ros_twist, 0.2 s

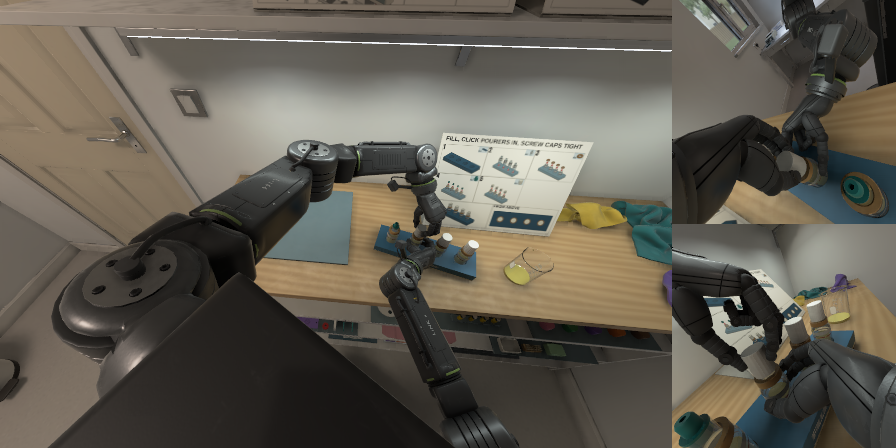R 564 65 907, 73 50 -46, 57 -82 0, 29, tips 14 17 105, 21 58 105, 5 58 105, -8 36 47, -18 35 42. L 569 69 961, -1 -1 -100, 37 93 -1, 19, tips 13 -22 104, 20 -53 105, 5 -53 105, -8 -35 48, -18 -35 43. Base. Head 36 52. Camera 115 45 1482, 49 36 -79, 59 -81 0

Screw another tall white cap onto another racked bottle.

right_twist: {linear: {x: 0.000, y: 0.000, z: 0.000}, angular: {x: 0.00, y: 0.00, z: 0.00}}
right_gripper: {position: 0.014}
right_thumb: {thumb_x: 0.000, thumb_y: 0.000, thumb_z: 0.000}
right_index: {index_x: 0.000, index_y: 0.000, index_z: 0.000}
right_middle: {middle_x: 0.000, middle_y: 0.000, middle_z: 0.000}
right_ring: {ring_x: 0.000, ring_y: 0.000, ring_z: 0.000}
right_little: {little_x: 0.000, little_y: 0.000, little_z: 0.000}
left_twist: {linear: {x: -0.001, y: -0.002, z: -0.001}, angular: {x: 0.01, y: -0.03, z: 0.53}}
left_gripper: {position: 0.005}
left_thumb: {thumb_x: 0.002, thumb_y: 0.080, thumb_z: 0.030}
left_index: {index_x: 0.005, index_y: -0.039, index_z: 0.015}
left_middle: {middle_x: 0.002, middle_y: -0.035, middle_z: 0.019}
left_ring: {ring_x: 0.001, ring_y: -0.009, ring_z: -0.008}
left_little: {little_x: 0.000, little_y: 0.000, little_z: 0.000}
cmd_vel: {linear: {x: 0.000, y: 0.000}, angular: {z: 0.00}}
head: {pan: 0.00, tilt: 0.00}
